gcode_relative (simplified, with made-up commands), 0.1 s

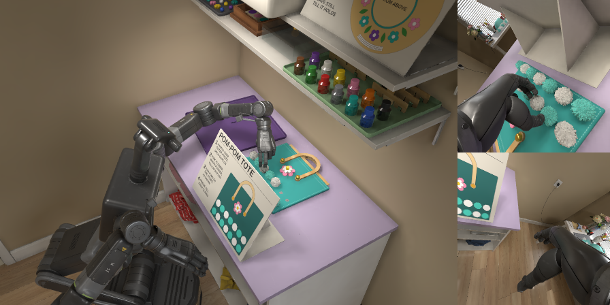R 320 -345 1043, 0 0 -100, 100 0 0, 96, tips 15 -12 123, 21 106 124, 4 106 125, -13 107 122, -28 104 102. L 550 275 872, 0 0 -100, -14 99 0, 44, tips 15 -17 124, 24 -76 125, 6 -76 126, -10 -40 65, -22 -40 58. Base. Camera 514 -955 2060, -6 73 -68, 100 6 -3

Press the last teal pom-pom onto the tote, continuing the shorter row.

T2 G91 G1 X-12.6 Y20.2 Z0.1 A0.0 B-0.1 C2.1 S44.8
